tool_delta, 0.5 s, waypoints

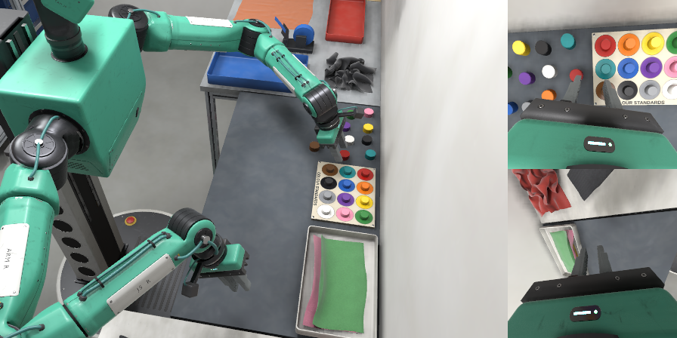R -34 940 493, 42 91 -7, -89 42 16, 20. L 255 1026 975, 39 92 -3, -36 12 -92, 43. Base. Camera 1092, 0 75 66, 100 0 0

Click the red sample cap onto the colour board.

R500500500 L494461527494495475503 B500500500
